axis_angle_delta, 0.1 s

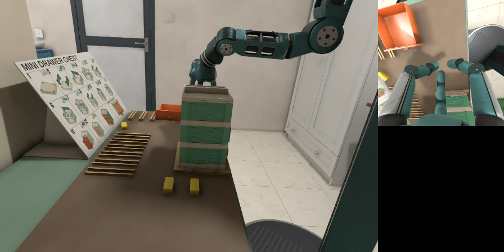R 428 134 117, 15 -8 -99, -99 5 -15, 18, tips 0 -14 152, 21 12 152, -12 7 152. Base. Camera -42 783 345, 57 -73 -38, -77 -63 5

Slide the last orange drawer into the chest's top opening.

position: 6.1 1.1 -0.9; rotation: -0.74 -0.03 0.68 5.2; gripper: 1.9; thumb: 0.0 0.0 0.0; index: 0.0 0.0 0.0; middle: 0.0 0.0 0.0
base: 0.0 0.0 0.0
